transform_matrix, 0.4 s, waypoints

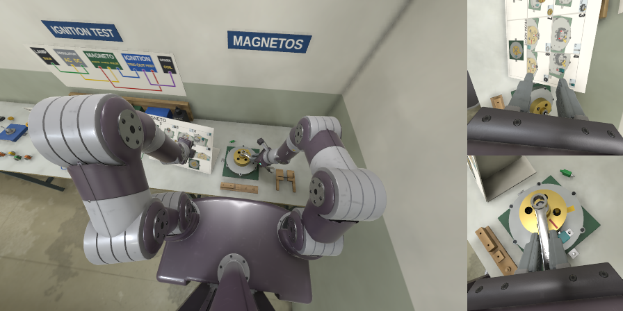R 431 -53 933, 31 51 -80, 86 -52 1, 17. L 354 250 1096, 57 12 -81, 81 -25 53, 40. Base. Camera 8 8 1687, 49 6 -87, 11 -99 0
right matrix: 0.408 0.857 0.315 0.431 0.690 -0.515 0.508 -0.053 0.597 0.010 -0.802 0.933; gripper: 0.017
left matrix: 0.139 0.809 0.571 0.354 0.961 -0.249 0.118 0.250 0.237 0.533 -0.812 1.096; gripper: 0.040
base: 0.000 0.000 0.000

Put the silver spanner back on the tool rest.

right matrix: 0.282 0.936 0.211 0.392 0.749 -0.352 0.561 -0.121 0.600 0.000 -0.800 0.933; gripper: 0.000
left matrix: 0.139 0.809 0.572 0.354 0.961 -0.249 0.119 0.250 0.238 0.533 -0.812 1.096
